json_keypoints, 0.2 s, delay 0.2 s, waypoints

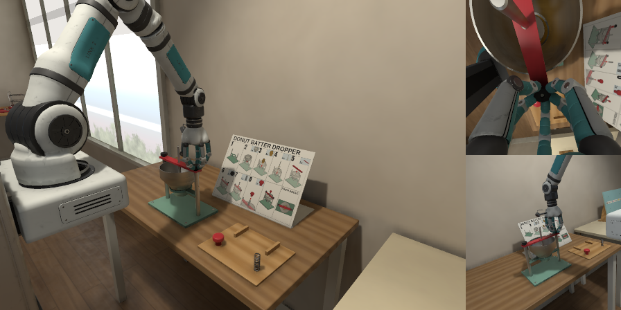R 541 126 227, 0 0 -100, 41 -91 0, 20, tips 0 -20 145, 18 -4 145, 10 13 145, -7 16 145, -19 -4 146. Base. Camera -89 -681 609, 68 66 -32, 70 -72 -1
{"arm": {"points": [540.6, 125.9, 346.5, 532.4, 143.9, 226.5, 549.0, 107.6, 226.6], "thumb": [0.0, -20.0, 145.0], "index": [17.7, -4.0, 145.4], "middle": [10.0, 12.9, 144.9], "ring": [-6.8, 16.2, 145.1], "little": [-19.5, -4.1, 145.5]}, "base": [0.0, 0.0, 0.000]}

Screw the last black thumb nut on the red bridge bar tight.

{"arm": {"points": [539.6, 127.2, 348.5, 544.8, 139.5, 228.5, 534.6, 116.1, 228.4], "thumb": [0.0, 6.4, 127.2], "index": [-20.3, 6.9, 113.0], "middle": [-12.9, -15.1, 114.9], "ring": [9.3, -17.7, 115.1], "little": [20.5, 3.0, 113.5]}, "base": [0.6, 0.3, 0.000]}
